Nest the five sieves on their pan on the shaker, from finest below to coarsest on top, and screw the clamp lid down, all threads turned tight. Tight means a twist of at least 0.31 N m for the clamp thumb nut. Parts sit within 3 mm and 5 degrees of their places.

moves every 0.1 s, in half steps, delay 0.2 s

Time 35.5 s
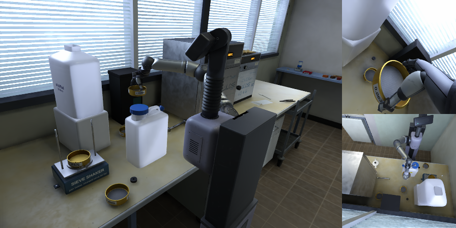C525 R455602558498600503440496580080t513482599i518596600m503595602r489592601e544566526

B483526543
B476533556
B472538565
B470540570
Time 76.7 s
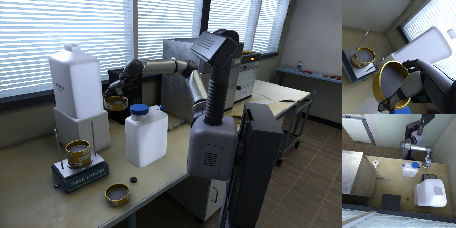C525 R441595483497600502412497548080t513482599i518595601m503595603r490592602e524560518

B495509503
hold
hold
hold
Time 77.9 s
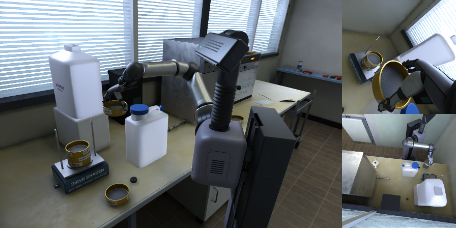C525 R441596473497600501411497546080t513482599i518595601m503595603r490592602e525560506

R413580474500498500500
R409586477e419524465
R408588481500498500500
R407588487
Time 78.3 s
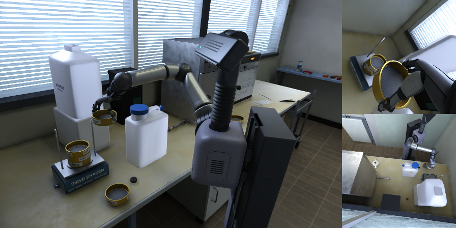C525 R428607470498600501411497545080t513482599i518595601m503595603r490592602e516560501

R407588495500498502500
R406586503
R406580511502498502500
R414572516e436564462
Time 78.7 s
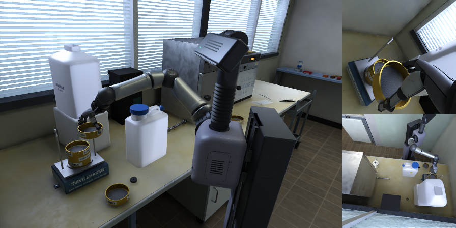C525 R412623468498600501410498544080t513482599i518595601m503595603r490592602e501566495

R430554517
R450536515
R474516509500500502500
hold
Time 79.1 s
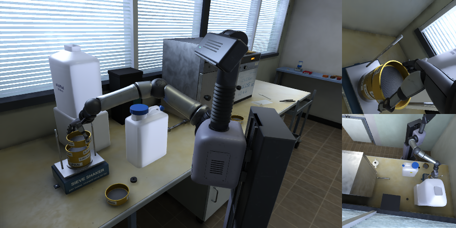C525 R397636471498600502410498544080t513482599i518595601m503595603r490592602e490576488

hold
hold
R500510498
R498520500
R498524500
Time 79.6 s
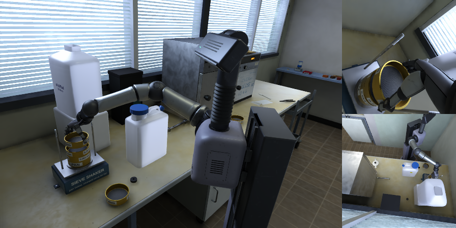C525 R395637472497600501410497544080t513482599i518595601m503595603r490592602e488579486

R500520500
R500518498m501491502r501491502
R502516498
hold
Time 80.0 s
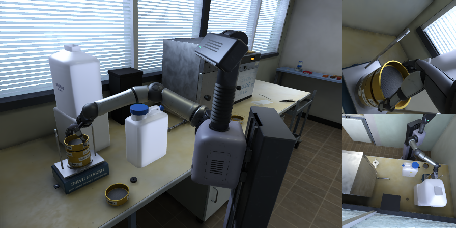C525 R394641472497600501410497544080t513482599i518595601m503595603r490592602e487581486

hold
hold
R503500496500500500500t498505502i500494502m501495501r500496501
R501496496t500499500i500500501m500500501r500500501
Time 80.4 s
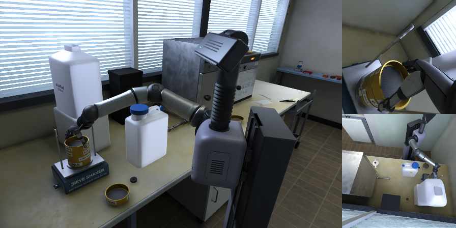C525 R394643472497600502410497544080t514482599i518595601m503595603r490591602e487582486

R500482498t500499499i500501499m500501499r500501499
R502464498t500498498i500502498m500502498r500502498
R509442496t500497498i500502498m500504497r500503497
R518426493t498494496i500510493m500509494r500512492e520468512
R539418485500498500500t499492494i500512491m500511492r500514490e532456522
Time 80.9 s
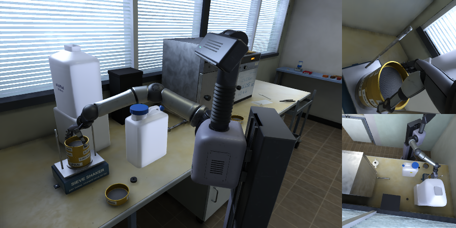C525 R394641472497600501410497544080t514480598i518596601m503596602r489593601e487581485

R559414478i500508493e546448529
R575412471500498500500i500506494r500506496e555440531
R583410469500498500500e558442529
R585410469e560446527
